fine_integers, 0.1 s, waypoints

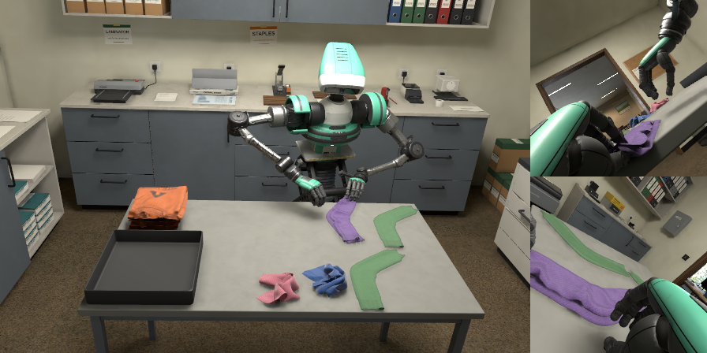R 490 -228 55, 28 25 -93, 68 63 38, 20, tips 15 29 124, 21 65 125, 4 65 125, -13 65 122, -28 68 110. L 412 -44 17, 65 -49 -58, -46 34 -82, 0, tips 15 -42 124, 20 -57 125, 2 -49 126, -13 -47 121, -28 -49 109. Base. Camera 2092 -903 1012, -87 23 -44, 25 97 3
48994,-22823,5520,11762,26914,5253,2047,1516,2938,12406,2087,6485,12528,406,6485,12525,-1252,6495,12178,-2793,6758,10952,41159,-4438,1717,-11075,22131,-11502,0,1532,-4204,12388,2048,-5693,12531,164,-4921,12606,-1289,-4690,12142,-2787,-4924,10863,0,0,0

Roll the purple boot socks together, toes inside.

49000,-22848,5549,11895,26885,5248,2072,1521,3036,12365,2092,6534,12476,403,6509,12499,-1240,6569,12135,-2781,6834,10949,41278,-4587,2625,-11632,23131,-10295,0,1843,-7095,10969,1982,-4083,11899,440,-3949,12085,-1285,-4651,12137,-2787,-4928,10862,70,-9,1
